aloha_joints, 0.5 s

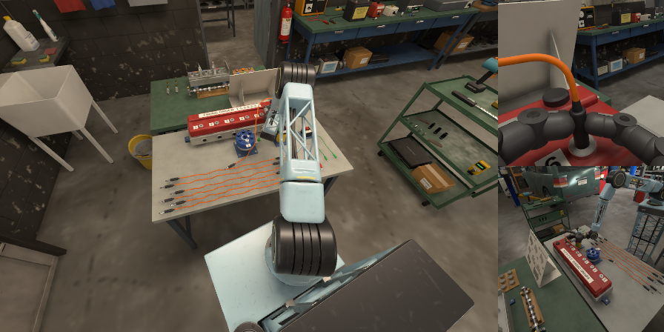R joints 30 68 6 93 16 -67 89, 871 -471 174, 74 -67 -10, -67 -72 -17, 7, tips 0 -18 156, 30 127 154, 0 13 160, -30 126 156. Torso joints 633. Base. Camera 3 172 975, 53 -27 -81, -45 -89 0
[0.525, 1.189, 0.109, 1.621, 0.279, -1.173, 1.550, 0.05, 0.000, -0.018, 0.156, 0.030, 0.127, 0.154, 0.000, 0.013, 0.160, -0.030, 0.126, 0.156, 0.633, 0.000, 0.000, 0.000]

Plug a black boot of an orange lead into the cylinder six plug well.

[0.526, 1.165, 0.112, 1.657, 0.283, -1.182, 1.550, 0.05, 0.000, -0.019, 0.156, 0.030, 0.127, 0.153, 0.000, 0.013, 0.159, -0.030, 0.126, 0.156, 0.632, 0.000, 0.000, 0.000]
